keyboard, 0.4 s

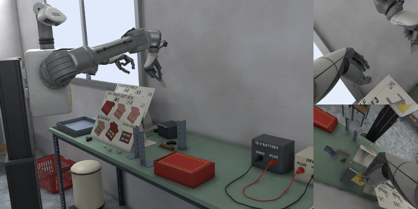R 1 257 1856, 44 86 27, -73 51 -45, 0, tips 18 44 134, 18 55 135, 7 49 68, -12 46 60. L -176 220 2044, 60 77 21, -72 64 -26, 24, tips 15 -31 135, 25 -71 135, 7 -71 135, -11 -43 71. Base. Camera 613, -1 22 98, 100 5 0

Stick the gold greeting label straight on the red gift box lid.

R> d1 s16 q1
